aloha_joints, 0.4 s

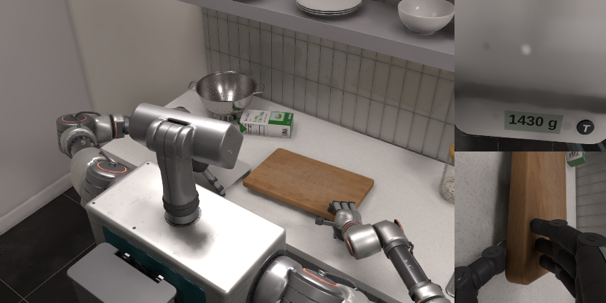R joints 43 39 -60 100 -139 30 -152, 618 -49 44, 65 62 -45, 47 14 87, 19, tips 0 -25 144, 23 9 144, 0 12 145, -23 15 146. L joints 62 68 -76 97 -106 74 -61, 514 407 13, 12 2 -99, -2 -100 -2, 126, tips 0 97 130, 23 -86 138, 0 -87 138, -23 -87 137. Torso joints 778. Base. Camera -424 -529 1149, 60 52 -61, 62 -78 -5
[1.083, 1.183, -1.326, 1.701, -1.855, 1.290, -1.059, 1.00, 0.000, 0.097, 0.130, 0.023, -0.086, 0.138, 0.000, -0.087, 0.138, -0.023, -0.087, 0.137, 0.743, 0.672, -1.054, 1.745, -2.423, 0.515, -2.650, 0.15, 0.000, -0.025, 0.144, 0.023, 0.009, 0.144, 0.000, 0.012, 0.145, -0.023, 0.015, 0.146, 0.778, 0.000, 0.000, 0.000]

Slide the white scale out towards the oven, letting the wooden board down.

[1.072, 1.198, -1.295, 1.413, -1.772, 1.242, -1.348, 1.00, 0.000, 0.068, 0.145, 0.023, -0.079, 0.142, 0.000, -0.078, 0.142, -0.023, -0.079, 0.142, 0.729, 0.648, -1.040, 1.747, -2.448, 0.550, -2.617, 0.04, 0.000, 0.000, 0.133, 0.023, 0.004, 0.143, 0.000, 0.002, 0.141, -0.023, 0.001, 0.141, 0.778, 0.000, 0.000, 0.000]
